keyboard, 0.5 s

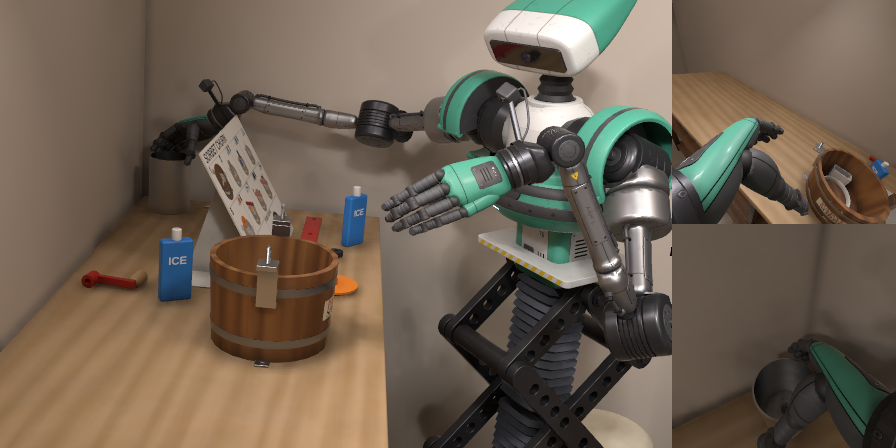R -360 511 2131, -44 79 -42, -69 0 72, 96, tips 15 -23 117, 21 117 117, 4 117 119, -13 118 115, -27 112 97. L 142 343 1256, -63 63 45, 62 7 78, 96, tips 15 12 123, 21 -106 124, 4 -106 125, -13 -107 122, -28 -104 102. Base. Camera 645, 2 29 96, 100 -8 0

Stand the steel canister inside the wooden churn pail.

R> f3
